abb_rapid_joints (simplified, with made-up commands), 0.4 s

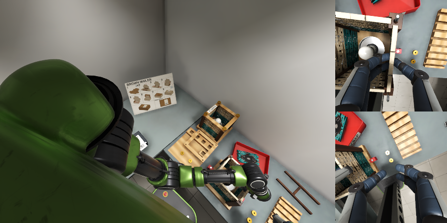R joints 46 -17 129 47 -109 87, 336 -354 246, 18 -5 -98, -49 -87 -5, 20, tips 0 -19 145, 12 18 146, -12 18 147. L joints -50 14 86 25 -67 126, 414 -218 187, 16 -3 -99, -12 -99 1, 2, tips 0 10 145, 12 -9 145, -12 -9 145. Torso joints 798. Base. Camera 87 46 993, 44 38 -82, 66 -76 0
T_ROB_R: MoveAbsJ [45.6,-17.4,129.2,46.9,-108.5,87.4], v10, fine, tool0;
T_ROB_R: g_MoveTo 19.5;
T_ROB_R: Set_thumb [0.0,-19.0,145.2];
T_ROB_R: Set_index [11.5,17.6,146.5];
T_ROB_R: Set_middle [-11.5,17.7,146.8];
T_ROB_L: MoveAbsJ [-49.9,14.2,85.8,25.2,-66.7,126.2], v10, fine, tool0;
T_ROB_L: g_MoveTo 1.6;
T_ROB_L: Set_thumb [0.0,10.1,144.9];
T_ROB_L: Set_index [11.5,-8.5,145.3];
T_ROB_L: Set_middle [-11.5,-8.7,145.2];
Set_torso [797.8];
Set_base [0.0,0.0,0.0];

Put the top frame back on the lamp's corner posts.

T_ROB_R: g_MoveTo 19.7;
T_ROB_R: Set_thumb [0.0,-18.8,145.3];
T_ROB_R: Set_index [11.5,17.2,146.5];
T_ROB_R: Set_middle [-11.5,17.9,146.8];
T_ROB_L: MoveAbsJ [-49.9,14.1,84.2,25.5,-65.1,125.4], v30, fine, tool0;
T_ROB_L: g_MoveTo 0.0;
T_ROB_L: Set_thumb [0.0,-15.9,129.9];
T_ROB_L: Set_index [11.5,15.5,131.3];
T_ROB_L: Set_middle [-11.5,14.3,132.1];
Set_base [-0.1,0.0,0.0];
